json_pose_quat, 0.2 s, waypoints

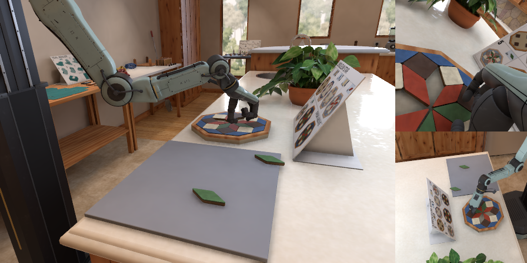R 660 271 954, 0 1 -100, 80 60 0, 23, tips 22 27 129, 22 86 131, 8 53 86, -13 48 77. Base. Camera 692 -722 1297, -20 91 -36, 98 20 -3
{"arm": {"position": [0.660, 0.271, 0.954], "rotation": [0.001, -0.446, -0.895, -0.003], "gripper": 0.023, "thumb": [0.022, 0.027, 0.129], "index": [0.022, 0.086, 0.131], "middle": [0.008, 0.053, 0.086], "ring": [-0.013, 0.048, 0.077]}, "base": [0.000, 0.000, 0.000]}

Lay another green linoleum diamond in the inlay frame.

{"arm": {"position": [0.670, 0.244, 0.964], "rotation": [-0.001, -0.445, -0.895, 0.003], "gripper": 0.024, "thumb": [0.022, 0.026, 0.129], "index": [0.022, 0.087, 0.131], "middle": [0.008, 0.053, 0.089], "ring": [-0.013, 0.048, 0.079]}, "base": [0.000, 0.000, -0.001]}
